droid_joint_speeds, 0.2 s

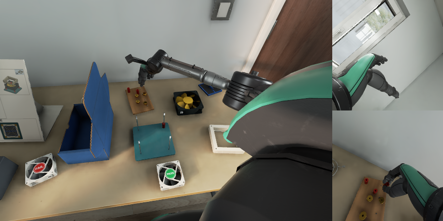R joints 48 46 -49 67 42 -47 55, 644 -367 57, 14 23 -96, 87 -49 1, 5, tips 15 35 124, 24 53 125, 6 57 125, -10 41 61, -21 40 55. L joints 71 17 20 127 -6 -87 68, 407 436 742, 99 -7 14, -3 -96 -27, 96, tips 15 12 123, 21 -106 124, 4 -106 125, -13 -107 122, -28 -104 102. Torso joints 313. Base. Head -39 46. Camera 89 -51 567, 50 -44 -75, -63 -78 4

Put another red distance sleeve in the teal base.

[-0.23, 0.50, 0.03, 0.91, 0.33, -0.07, -0.35, 1.00, 0.000, 0.000, 0.000, 0.000, 0.000, 0.000, 0.000, 0.000, 0.000, 0.000, 0.005, -0.006, 0.000, 0.000, 0.000, 0.00, 0.00, 0.00, 0.00, 0.00, 0.00, 0.00, 0.00, 0.000, 0.000, 0.000, 0.000, 0.000, 0.000, 0.000, 0.000, 0.000, 0.000, 0.000, 0.000, 0.000, 0.000, 0.000, 0.000, 0.000, 0.000, 0.00, 0.00, 0.00]
